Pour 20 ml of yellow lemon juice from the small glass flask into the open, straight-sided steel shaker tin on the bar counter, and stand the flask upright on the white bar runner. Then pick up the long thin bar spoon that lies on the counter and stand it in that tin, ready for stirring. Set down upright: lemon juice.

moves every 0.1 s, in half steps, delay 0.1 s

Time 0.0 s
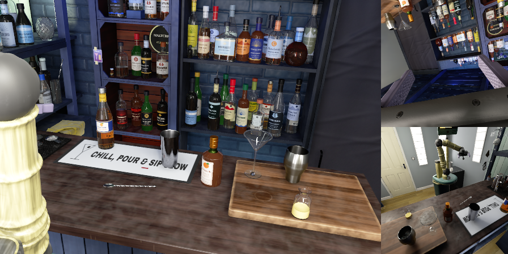C522 R407562447561518577422496562110e436527362

hold
R504500502503502500500
R510502507507504503500
R517504513511508505500
R524506517517510507500
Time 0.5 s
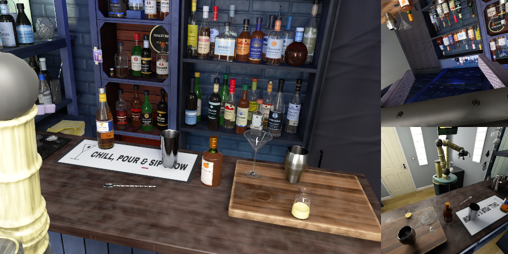C522 R408562448562517577423492564110e435527362

R531508522523512508500
R537508525527516510500
R540508528528518512500
R544510530528518512500
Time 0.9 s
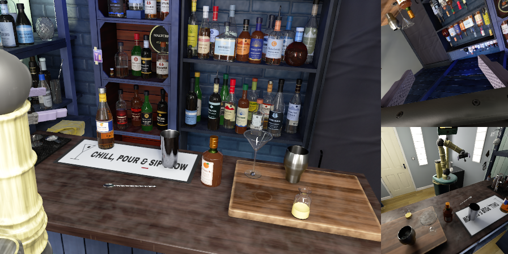C522 R417564454570507571433473569110e430526366

R544512530531518512500
R543512529531520512500
R543512529531520512500
R541510530531518512500
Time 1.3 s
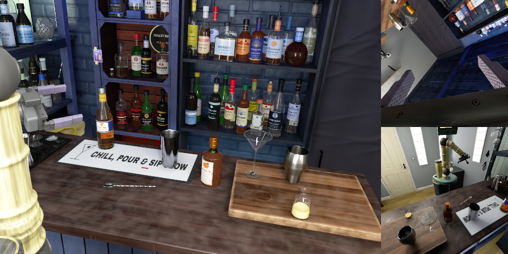C522 R425566459578500562445453569110e424525371

R543510529531518512500
R541512527531518512500
R541514527530518511500
R541514527528518512500
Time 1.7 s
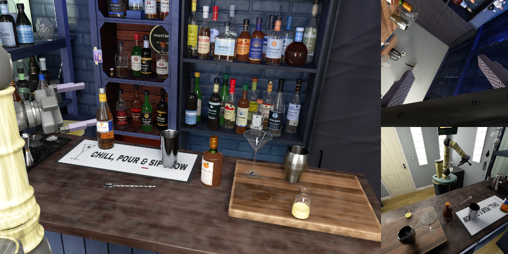C522 R434569466586494550459433562110e417525381

R543512529529518513500
R543514526531518512500
R545516525531518512500
R545518522531518512500
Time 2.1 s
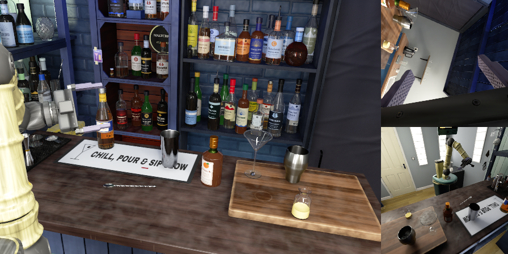C522 R445573473594493534476415548110e410528394

R548518520531518512500
R550518518530518511500
R553522516530518511500
R554524513531516512500
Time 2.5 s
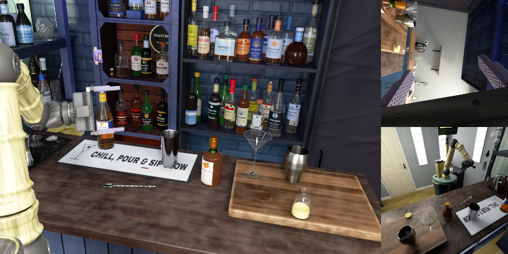C522 R455576477598495521488406532110e408530402

R557524511533516511500
R559524510533516511500
R560528509531516510500
R562530505531516510500
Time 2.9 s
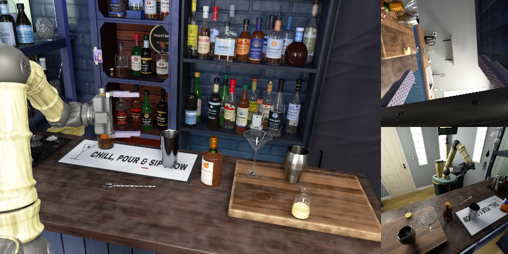C522 R467582479600500508499400508110e408533411

R566530502533516511500
R567530501533516511500
R568534498531514510500
R569534497531514510500
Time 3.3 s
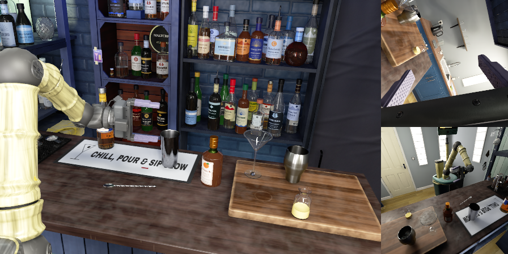C522 R482589480600507496506402484110e411536419

R573534495534516510500
R576536493534514510500
R577540491533514508500
R579540490533514508500
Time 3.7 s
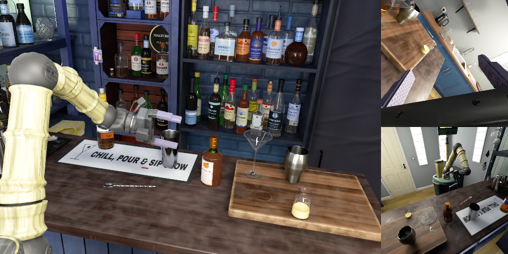C522 R498597479598516488510409459110e416540426

R581540489533514508500
R583542485533514508500
R586542483533514508500
R586542483533514508500
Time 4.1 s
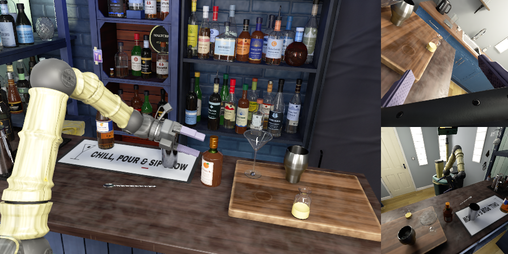C522 R519607476595527482508425434110e427545434

R584544484535514507500
R586544486535514507500
R587544484533514508500
R587542484533514508500
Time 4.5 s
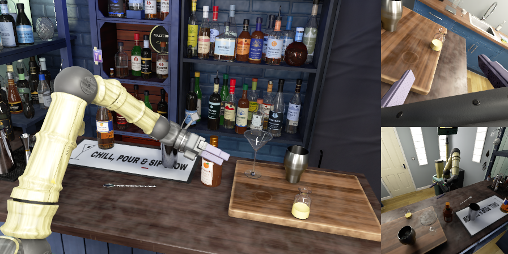C522 R536616473591536480504443418110e435549438

R586542486535514507500
R586544486535514507500
R586544486535512507500e572530498
R583544485533512508500
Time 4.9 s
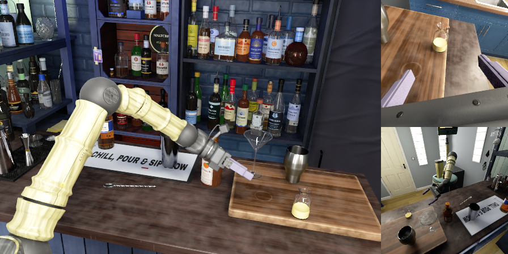C522 R555626469587546480497465406110e448556440

R578544486531514510500
R573546489530512508500
R566542492527510507500
R556538492523510508500
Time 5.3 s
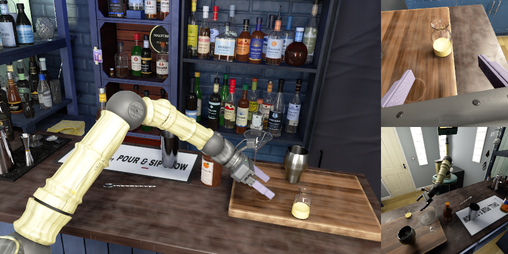C522 R573637467581557485488490401110e467565438

R543530494517508507500
R529522496513504505500
R516512498
R506504498503500500500
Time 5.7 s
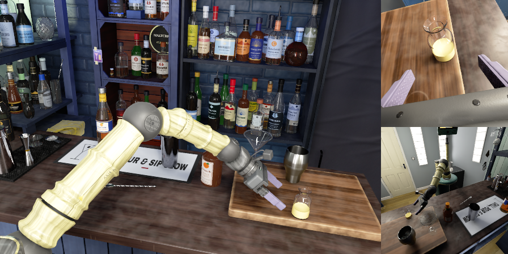C522 R580642465578561487484499401110e474569436

R500500500
hold
R499498498500500500477
R506500498
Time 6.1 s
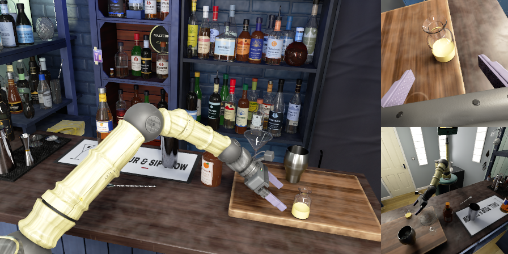C522 R580642465578562488484500401110e475570436

R516504498
R529510496
R539514497
R544516493
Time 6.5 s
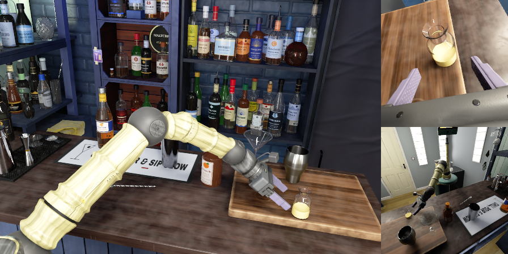C522 R585644465578562488484500401087e478572435

R546514492
R544514493
R543514494
R537512496
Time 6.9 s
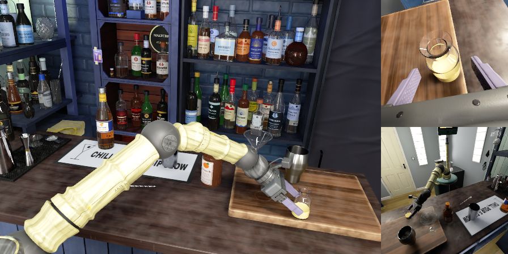C522 R595647463578562487484500401087e486580433

R529508496
R516504498
R506500498
hold
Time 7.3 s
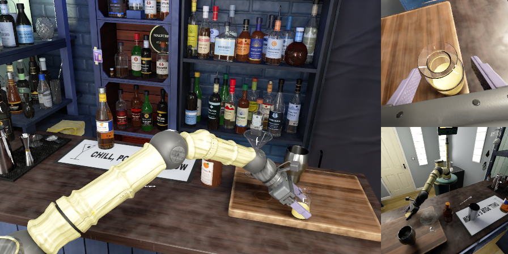C522 R600649463578562487484500401087e491586432

hold
R500500500500500500460
R500500500500500500460
R500500500500500500460
R500500500500500500460
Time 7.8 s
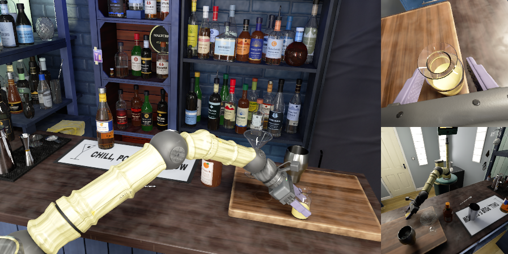C522 R600649463578562487484500401061e491586432

R498500501500500500490
R498500501500500500490
R500500500500500500490
hold
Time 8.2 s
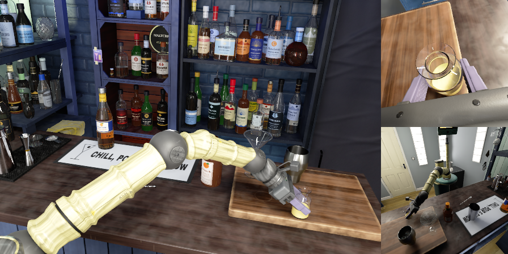C522 R600649463578562487484500401053e491586432

hold
hold
hold
R494486502
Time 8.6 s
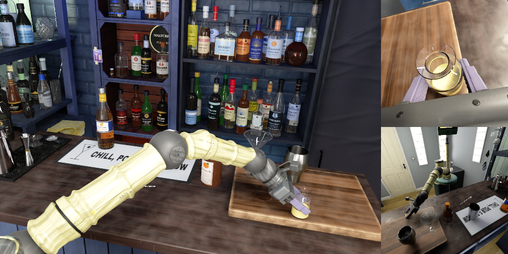C522 R600649463578562487484500401053e491586432

R486468505
R477446509e481458491
R467434512500498500500
R453424514500498500500
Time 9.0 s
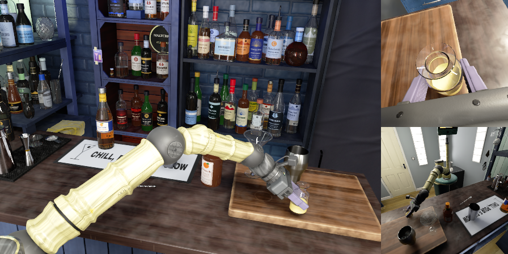C522 R597643464578562488484500401053e488581431

R438420520500496500500
R423422523500494500500
R416428523500492500500
R414434524500492500500
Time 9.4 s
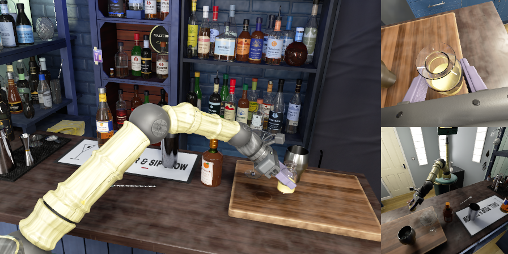C522 R585627468578562490488500401053e477566430

R413436526500492500500e437438484
R409440528500492500500e438442478
R407444527500490500500
R404450531498486501500
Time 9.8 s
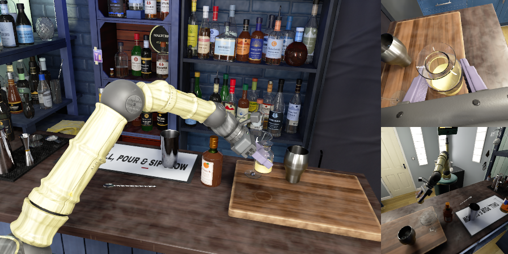C522 R565613474579561496494500400053e463552427

R401458536498484501500
R399468540500482500500
R398476543500478500500
R399486545500476500500
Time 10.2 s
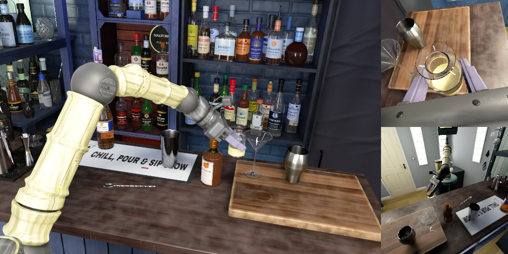C522 R544604482579561505506500400053e449542422

R398496546501474502500
R397506549501472502500
R398512550500470500500e468486483
R398518550500468500500e475490489
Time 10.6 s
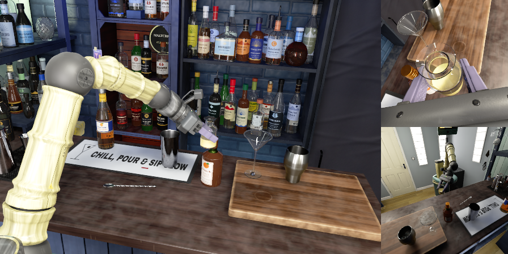C522 R521603492576562520526500403053e438537417

R400520552500468500500
R401520551500470500500
R406520547500472500500
R420518540500474500500
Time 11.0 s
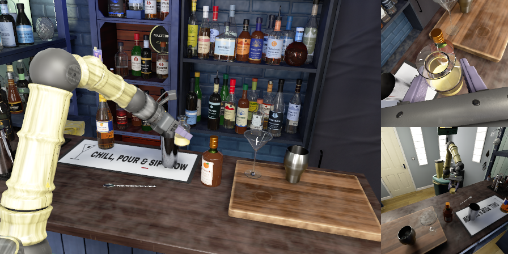C522 R497608504569561539550500413053e431535416

R434514532500478500500
R452508522500484500500
R466506514500490503500
R483502507
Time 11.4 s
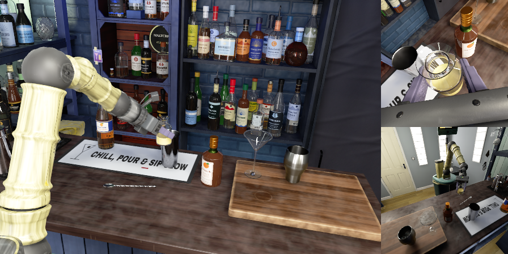C522 R484611511563561548561500421053e429535416

R495498503500498500500
R500498500
hold
hold
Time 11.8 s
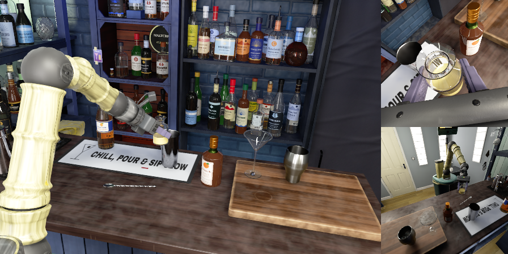C522 R482611512561562549563500422053e428535417

hold
R504500502497498495500
R507504507491496491500
R513506515486494488500
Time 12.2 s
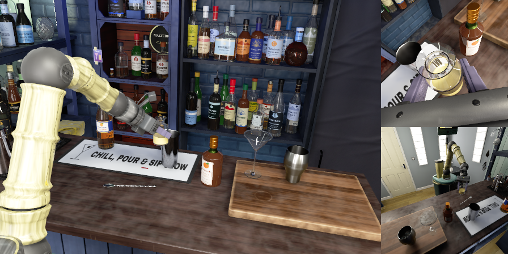C522 R483611512562562549564498423053e428535417

R518508519481492484500
R521508522479490481500
R523510525477488477500
R524508527475488476500
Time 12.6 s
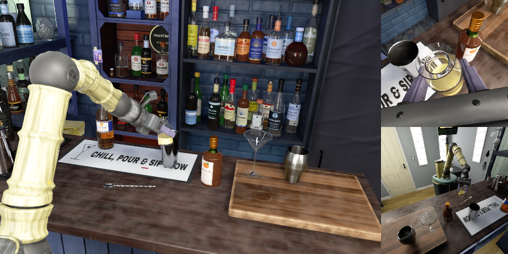C522 R486613516566561545567481428053e430538423

R525508529477488475500
R525506531477488475500
R525506531477488475500
R523504533479488473500e508530539
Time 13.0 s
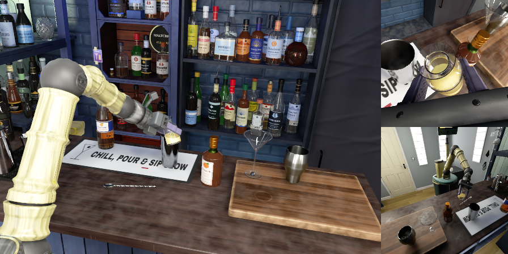C522 R492615522573555540567456440053e431544432

R523504533479490473500
R523502533479490471500
R520502535479490471500
R518502536479492471500
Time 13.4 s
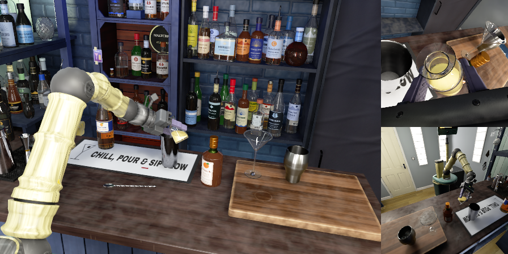C522 R497617530580546538560434454053e432551440

R520500535480492472500
R516500530484492477500
R512500521489494481500
R510498517491496484500
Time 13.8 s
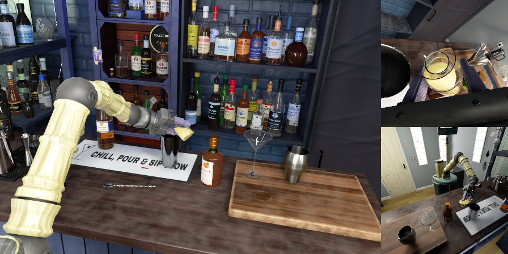C522 R501617537586535537547418469053e431559448

R507498517491498484500
R505494511487498482500
R503488505487496478500
R502484499484496474500
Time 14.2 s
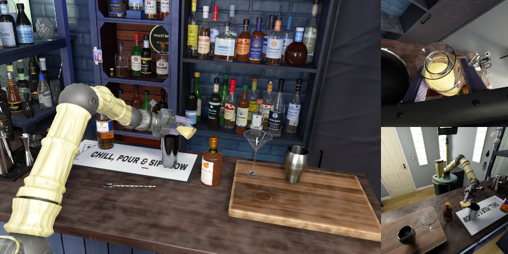C522 R503617541589527537537410477053e430564452

R502486496483500473500
R499484498483500473500
R500484500483500473500
R497482500484500474500
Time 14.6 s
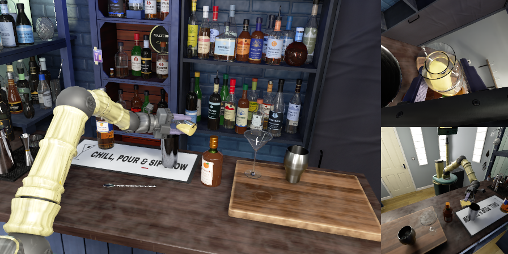C522 R503614541593513535518402489053e427567455

R498482501487500475500
R498484501487500478500
R496486501489500481500
R497488500492500486500
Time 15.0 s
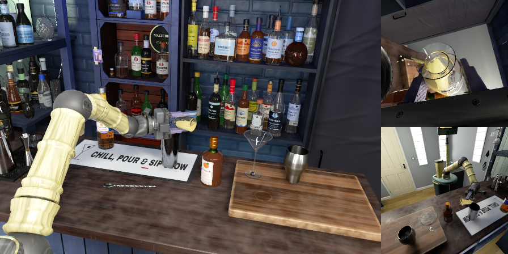C522 R503611541594499535498400501053e423571458

R499492498496500491500
R500496500497500495500
hold
hold
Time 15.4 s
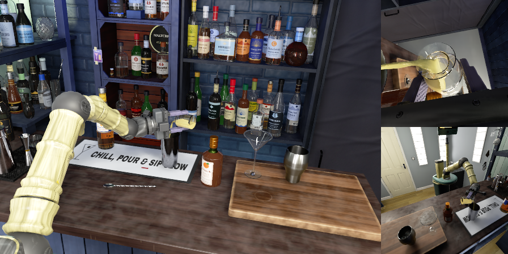C522 R502609541594494535492400505053e422572458

hold
hold
hold
hold
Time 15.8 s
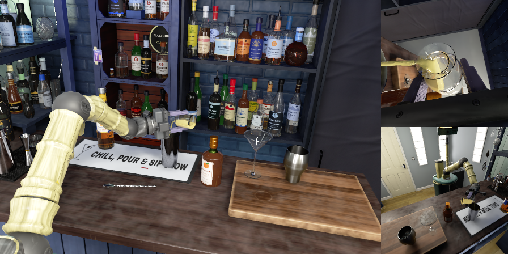C522 R502609541593494535492400505053e422572458

hold
hold
hold
hold
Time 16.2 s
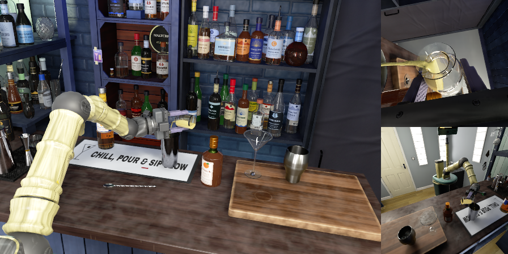C522 R502609541593494535492400505053e422572458

R499498498501500502500
R500502497506500508500
R503508498510500515500
R505514497513500522500e520486490
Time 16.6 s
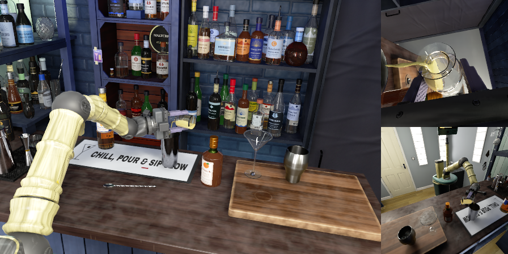C522 R502610541594496535495400503053e423571458

R503516498516500526500
R502516496517500527500
R500516497517500527500
R502512499517500527500
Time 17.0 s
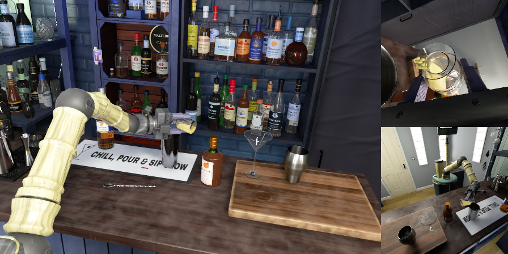C522 R503613541593509535513401492053e426568456

R500510500517500527500
R499512498517502527500
R496510498517504527500
R493506490515504524500
